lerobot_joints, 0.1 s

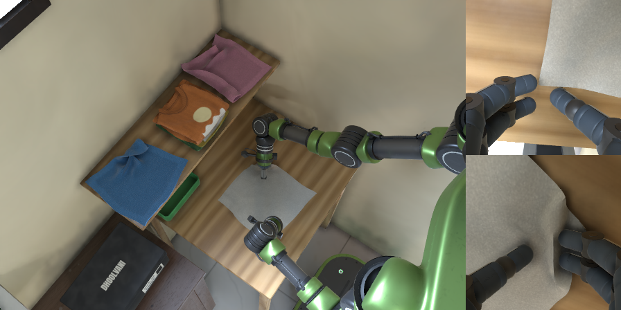R joints -1 36 33 34 -92 53, 602 -148 816, 0 0 -100, 54 -84 0, 22, tips 0 -18 143, 12 22 145, -12 21 145. L joints -12 -5 97 39 -84 101, 425 79 853, 0 0 -100, 1 -100 0, 12, tips 0 15 146, 12 -14 146, -12 -14 146. Torso joints 736. Base. Camera 204 497 2493, 29 -34 -90, -81 -58 -4
{"right_j1.pos": -1.3, "right_j2.pos": 35.9, "right_j3.pos": 33.5, "right_j4.pos": 33.6, "right_j5.pos": -92.2, "right_j6.pos": 53.2, "right_grip.pos": 18, "right_thumb_x.pos": 0.0, "right_thumb_y.pos": -17.9, "right_thumb_z.pos": 142.7, "right_index_x.pos": 11.5, "right_index_y.pos": 21.7, "right_index_z.pos": 144.8, "right_middle_x.pos": -11.5, "right_middle_y.pos": 21.1, "right_middle_z.pos": 144.8, "left_j1.pos": -11.8, "left_j2.pos": -5.0, "left_j3.pos": 97.2, "left_j4.pos": 39.2, "left_j5.pos": -83.5, "left_j6.pos": 100.8, "left_grip.pos": 9, "left_thumb_x.pos": 0.0, "left_thumb_y.pos": 14.8, "left_thumb_z.pos": 145.7, "left_index_x.pos": 11.5, "left_index_y.pos": -14.2, "left_index_z.pos": 146.5, "left_middle_x.pos": -11.5, "left_middle_y.pos": -13.6, "left_middle_z.pos": 146.4, "t1.pos": 736.1, "forward.pos": 0.0, "left.pos": 0.0, "turn_left.pos": 0.0}

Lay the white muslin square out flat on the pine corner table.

{"right_j1.pos": -1.0, "right_j2.pos": 36.8, "right_j3.pos": 31.8, "right_j4.pos": 33.4, "right_j5.pos": -91.7, "right_j6.pos": 52.5, "right_grip.pos": 45, "right_thumb_x.pos": 0.0, "right_thumb_y.pos": -37.3, "right_thumb_z.pos": 145.3, "right_index_x.pos": 11.5, "right_index_y.pos": 36.2, "right_index_z.pos": 146.7, "right_middle_x.pos": -11.5, "right_middle_y.pos": 36.0, "right_middle_z.pos": 146.7, "left_j1.pos": -11.8, "left_j2.pos": -5.0, "left_j3.pos": 97.2, "left_j4.pos": 39.2, "left_j5.pos": -83.5, "left_j6.pos": 100.8, "left_grip.pos": 9, "left_thumb_x.pos": 0.0, "left_thumb_y.pos": 15.6, "left_thumb_z.pos": 144.9, "left_index_x.pos": 11.5, "left_index_y.pos": -14.0, "left_index_z.pos": 147.2, "left_middle_x.pos": -11.5, "left_middle_y.pos": -14.5, "left_middle_z.pos": 146.2, "t1.pos": 736.1, "forward.pos": 0.0, "left.pos": 0.0, "turn_left.pos": 0.0}
